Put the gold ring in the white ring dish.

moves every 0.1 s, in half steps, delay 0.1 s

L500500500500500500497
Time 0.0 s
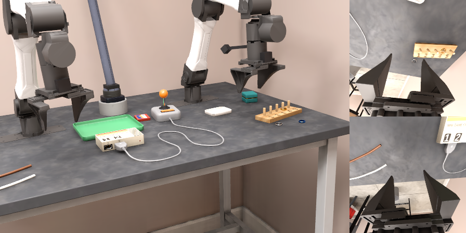C517 R426576496501600501587498550075 L552578570498600499586502551075

L508506501498510502500
L522516503495526503497
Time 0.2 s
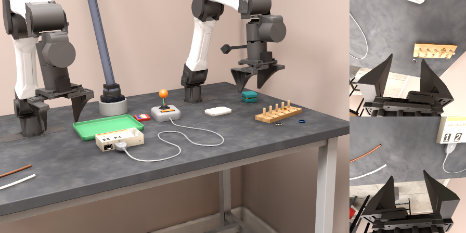C517 R426576496501600501587498550075 L552578570498600499586502551072

L533522509495542503500
L544526514495554503497
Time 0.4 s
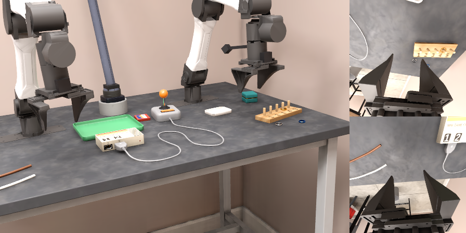C517 R426576496501600501587498550075 L554578571498600498589503546069

L548526517495560503500
L546524518494566503497
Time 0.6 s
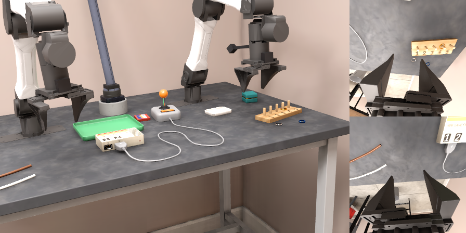C517 R426576496501600501587498550075 L557579572498600498594503535066

L546520517494568503500
L544514514492568503497
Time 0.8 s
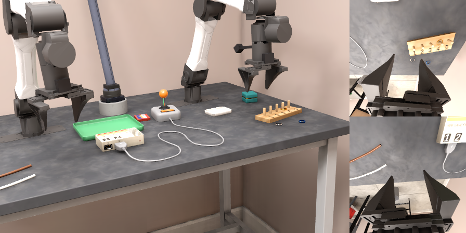C517 R426576496501600501587498550075 L561580575497600498598503518060

L547506513490568501500
L547502513488566500497
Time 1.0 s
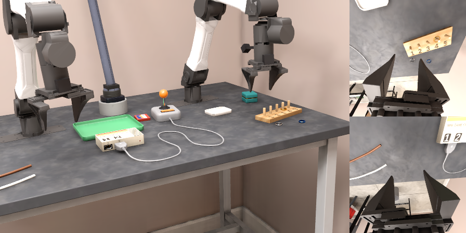C517 R426576496501600501587498550075 L564580576497600498600504504057

L545502512488566498500
L544502514490566499497
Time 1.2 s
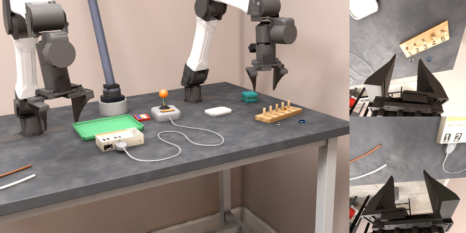C517 R426576496501600501587498550075 L566581577496600498600504494057

L543500512488566498500
L543500512488566498497
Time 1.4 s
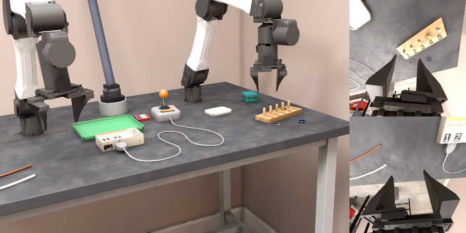C517 R426576496501600501587498550075 L570582579495600499597505477051

L543498512488566498500
L545498512488564496497
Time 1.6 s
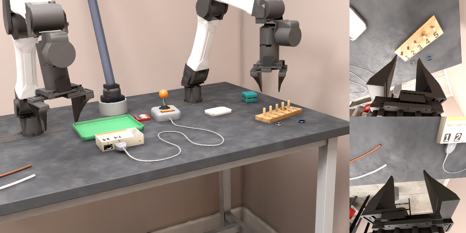C517 R426576496501600501587498550075 L572583581494600499593505464048

L545498512490564497500
L547498513491564495497
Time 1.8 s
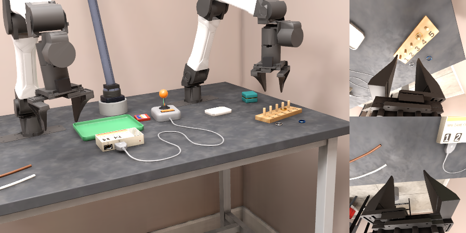C517 R426576496501600501587498550075 L574583582494600499589505456048

L550498517493564493500
L552496519495564491497
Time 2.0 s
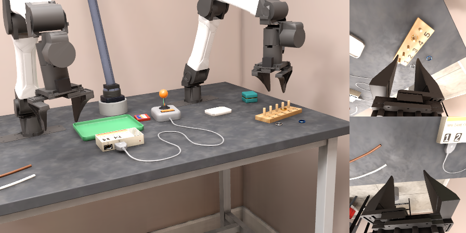C517 R426576496501600501587498550075 L578584584493600500581505441042

L551494523497560492500
L549492525497552492500
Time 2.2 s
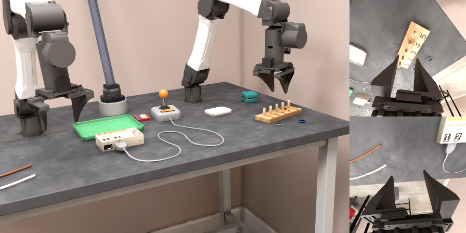C517 R426576496501600501587498550075 L581585585493600501573505432042

L539492522497540492500
hold
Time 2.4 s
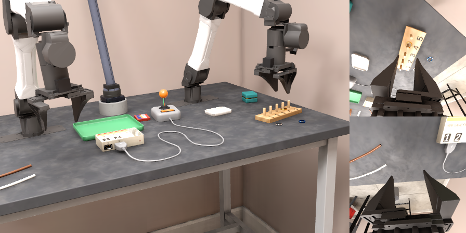C517 R426576496501600501587498550075 L583585587493600501567506426042

L521488507
hold
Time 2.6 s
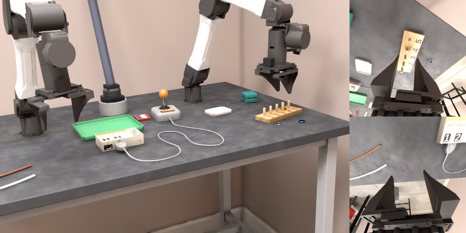C517 R426576496501600501587498550075 L583586587493600501564506424042

hold
L518494499494504487500
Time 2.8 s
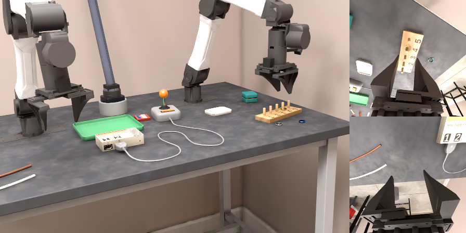C517 R426576496501600501587498550075 L583586587493600501564505423042

L525506491492504483496
L522528489492504483500
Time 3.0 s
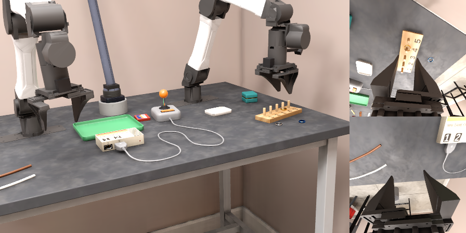C517 R426576496501600501587498550075 L584586587494600501563504423042

L513550492496506485493
L507566495499508490500
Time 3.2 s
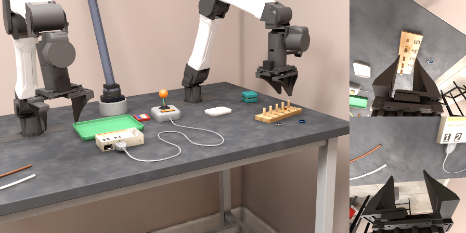C517 R426576496501600501587498550075 L583591587495600501563504422035

L504574499503506494500
L504568499503506496500
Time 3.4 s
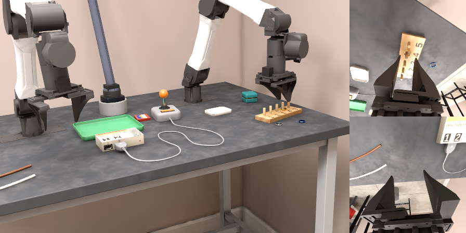C517 R426576496501600501587498550075 L583595588495600501563504422035

L506560497505506497500
L504552499
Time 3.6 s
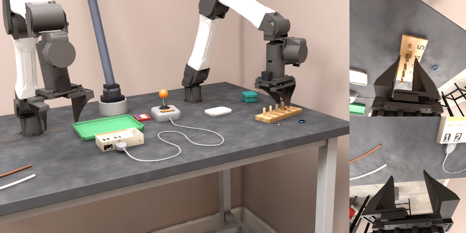C517 R426576496501600501587498550075 L583598588495600501563504422035

L504540499504506499497
hold
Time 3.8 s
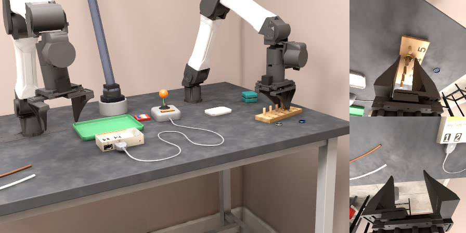C517 R426576496501600501587498550075 L583600588495600502563504422032

hold
hold
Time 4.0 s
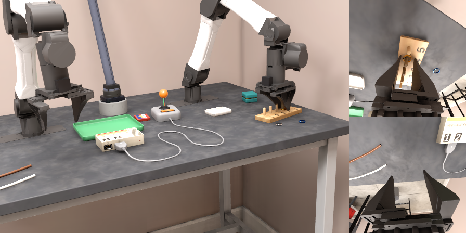C517 R426576496501600501587498550075 L583600588496600501562504422032

hold
L500522502504504499481
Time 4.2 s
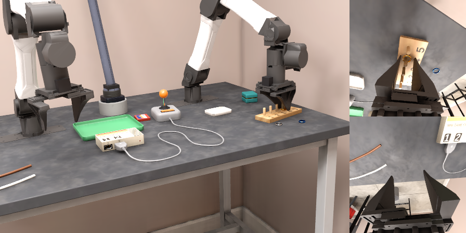C517 R426576496501600501587498550075 L583600587496600501562503422032

hold
hold
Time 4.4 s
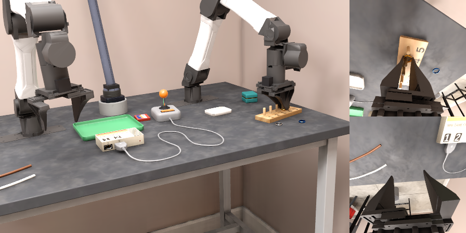C517 R426576496501600501587498550075 L583600588496600501562503422020

hold
hold
L500522502504504499490
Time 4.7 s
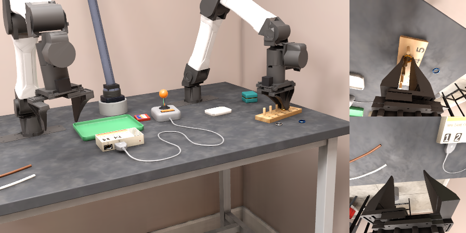C517 R426576496501600501587498550075 L583600588496600501562503422020

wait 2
L493488507504502499500
L486456512504498499500
L484434514
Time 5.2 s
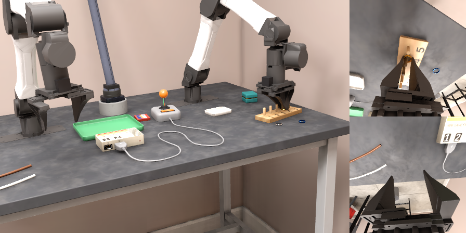C517 R426576496501600501587498550075 L583600588496600501562504422019

L484418512
L485402506501496496500
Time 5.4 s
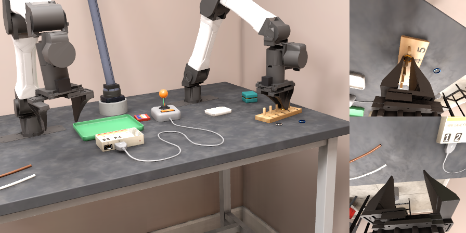C517 R426576496501600501587498550075 L582599589494600503562506422019

L482402501497494494500
L460422498493494493500
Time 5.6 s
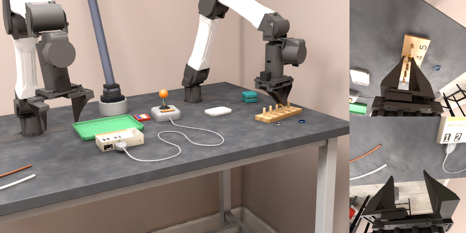C517 R426576496501600501587498550075 L582593588495600502563505422019

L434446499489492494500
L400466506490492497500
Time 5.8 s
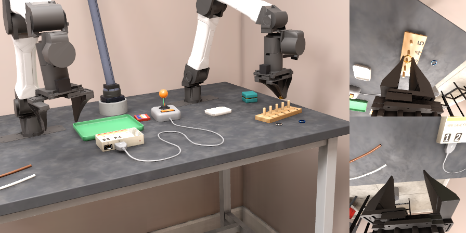C517 R426576496501600501587498550075 L580588588497600500563502423019

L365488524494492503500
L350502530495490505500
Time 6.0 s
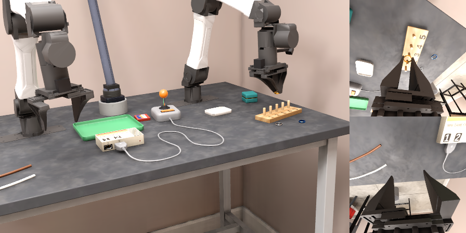C517 R426576496501600501587498550075 L570585589498600499563501422019

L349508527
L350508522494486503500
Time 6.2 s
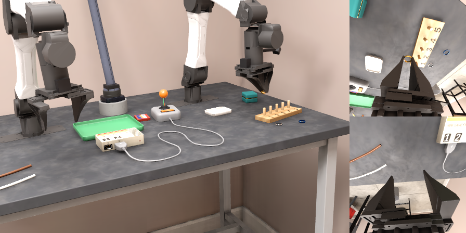C517 R426576496501600501587498550075 L561586592496600500563502422019

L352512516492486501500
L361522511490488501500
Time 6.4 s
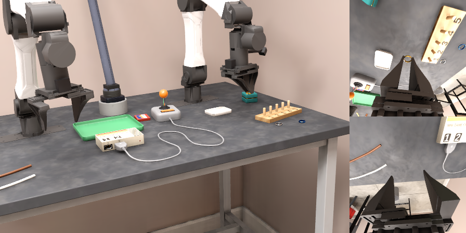C517 R426576496501600501587498550075 L550586594496600500562503422019

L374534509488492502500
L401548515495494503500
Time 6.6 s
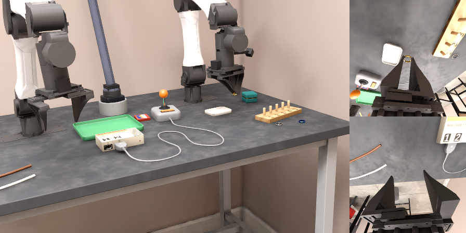C517 R426576496501600501587498550075 L540588595496600500562502421019

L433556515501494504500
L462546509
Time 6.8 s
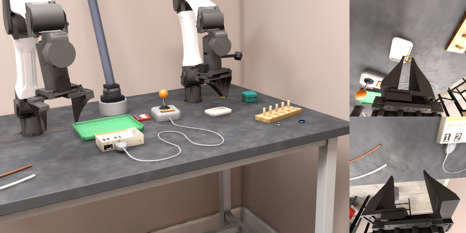C517 R426576496501600501587498550075 L531592598495600501561504421019

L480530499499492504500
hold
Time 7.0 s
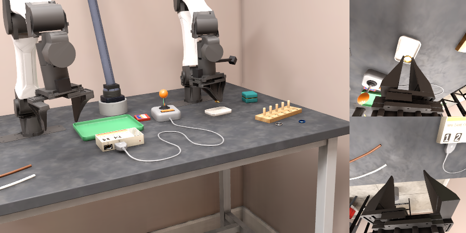C517 R426576496501600501587498550075 L530594599495600502562505422019

L491512491
L493514493497498504500
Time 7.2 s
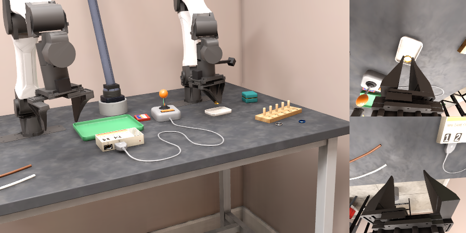C517 R426576496501600501587498550075 L530594599495600502562504422019

L497522492495500503500
L502534488494500503500
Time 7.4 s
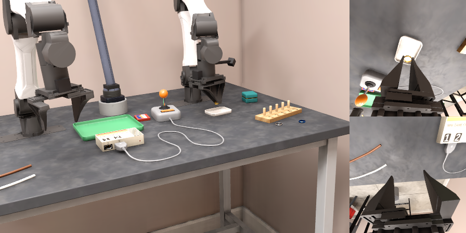C517 R426576496501600501587498550075 L530595599495600501563504422019

L503548494495500503500
L500554500499500504500
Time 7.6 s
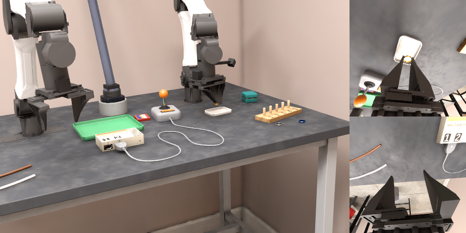C517 R426576496501600501587498550075 L530597599495600501563503422019

L498552502501502504500
L496544499501502504500
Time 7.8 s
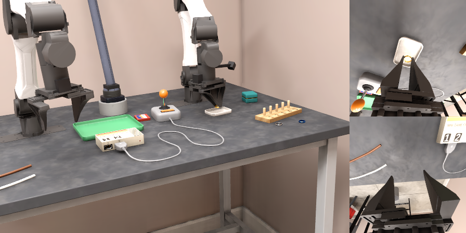C517 R426576496501600501587498550075 L530599599495600502563504423019

L496532497
hold
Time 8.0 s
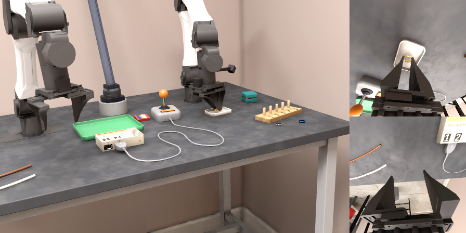C517 R426576496501600501587498550075 L530602600495600503563505423019

hold
L497518495497502504510
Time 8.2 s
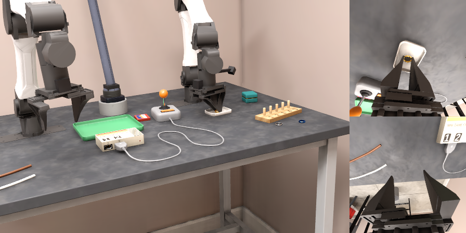C517 R426576496501600501587498550075 L530602600495600503563505423019

L497518495497502504508
L497516495
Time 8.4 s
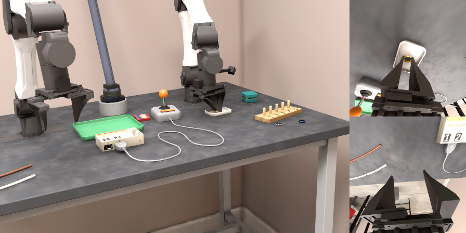C517 R426576496501600501587498550075 L530602600495600503563505423028

hold
L496510497
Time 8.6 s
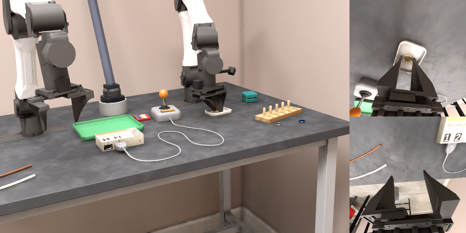C517 R426576496501600501587498550075 L530602600495600503563505423028

L495486507501502504500
L494458517505502505508
L493430521507502505500
L493406519507502505536
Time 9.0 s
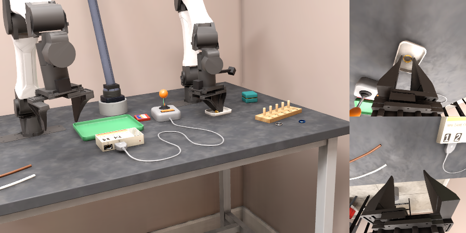C517 R426576496501600501587498550075 L530600601495600505563507423027

L497392504501502504500
L500394498499502504540
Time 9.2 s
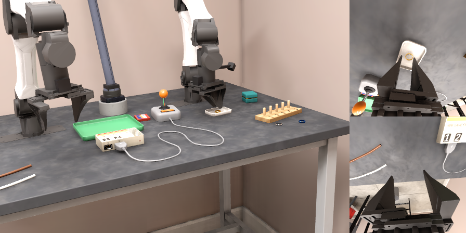C517 R426576496501600501587498550075 L530595600495600504563506423030

L501412496499502504534
L500430498499502504500
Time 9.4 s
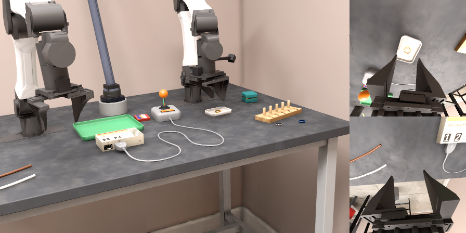C517 R426576496501600501587498550075 L531586598495600502563505422075

L498454502
hold
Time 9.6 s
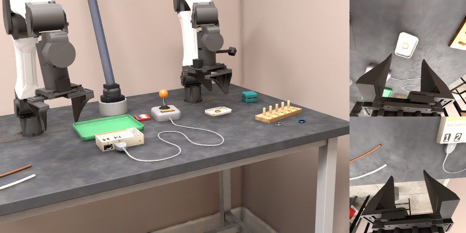C517 R426576496501600501587498550075 L531583598495600502563504422075

hold
hold
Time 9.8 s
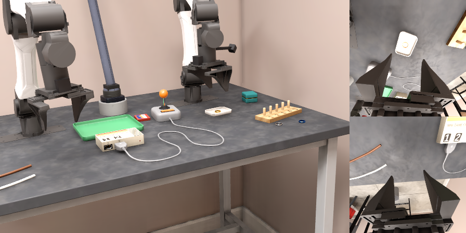C517 R426576496501600501587498550075 L531582598495600503563505422075

hold
hold
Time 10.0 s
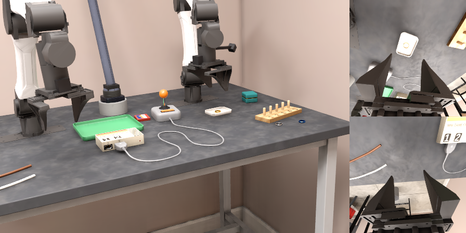C517 R426576496501600501587498550075 L531582599495600504563506422075

hold
hold
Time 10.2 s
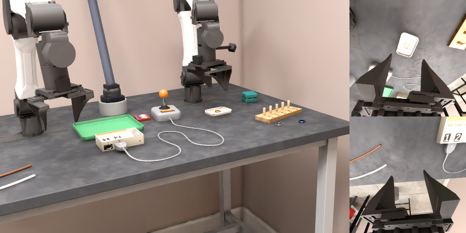C517 R426576496501600501587498550075 L531582599495600504563506422075

hold
hold
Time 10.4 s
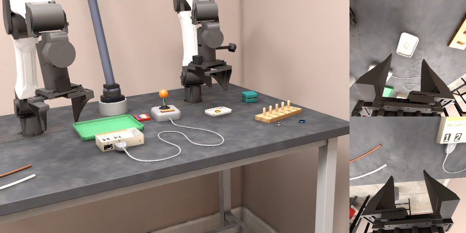C517 R426576496501600501587498550075 L531582599495600504563506422075

hold
hold
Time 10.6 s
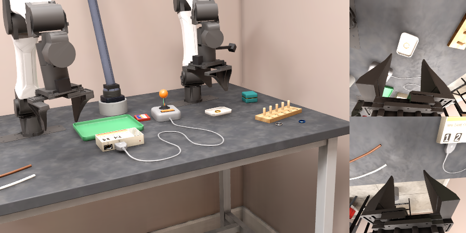C517 R426576496501600501587498550075 L531582599495600504563506422075

hold
hold
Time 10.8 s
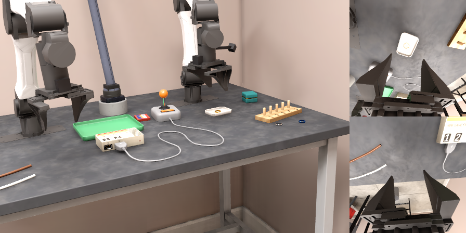C517 R426576496501600501587498550075 L531582599495600504563506422075

done
